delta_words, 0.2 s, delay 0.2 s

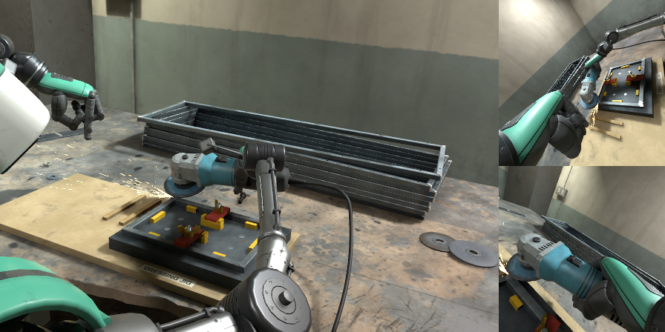R 5 402 952, -17 89 41, 9 -40 91, 19, tips 17 30 121, 20 69 123, 4 58 121, -12 64 120, -26 69 109. L -306 296 913, 23 97 7, -92 24 -31, 0, tips 21 -44 80, 18 -45 124, 6 -44 74, -10 -40 66, -23 -38 60. Base. Camera 500, 2 35 94, 100 -7 0

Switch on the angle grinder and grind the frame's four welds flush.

R left 2 up 12 near 2 tipaway 1 tipleft 4 close 15t501531488i500480495m500501500r500500500l500498500 L left 1 up 1 near 1 tipaway 0t500500500i499498500m500500500r500500500l500500500 B500500500
